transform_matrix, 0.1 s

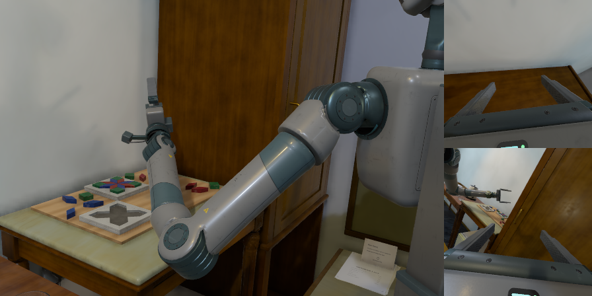R 457 -269 304, 35 93 -7, 88 -30 37, 128. L 594 545 320, 92 -8 39, -37 20 91, 128. Base. Camera -722 767 509, 92 -32 -24, -31 -95 6
right matrix: -0.322 0.879 0.351 0.457 0.191 -0.302 0.934 -0.269 0.927 0.368 -0.071 0.304; gripper: 0.128
left matrix: 0.152 -0.373 0.915 0.594 0.977 0.196 -0.082 0.545 -0.149 0.907 0.394 0.320; gripper: 0.128
base: 0.000 0.000 0.000

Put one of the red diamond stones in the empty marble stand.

right matrix: -0.323 0.879 0.351 0.457 0.191 -0.302 0.934 -0.269 0.927 0.369 -0.071 0.304
left matrix: 0.059 -0.331 0.942 0.621 0.939 0.338 0.060 0.560 -0.338 0.881 0.331 0.287
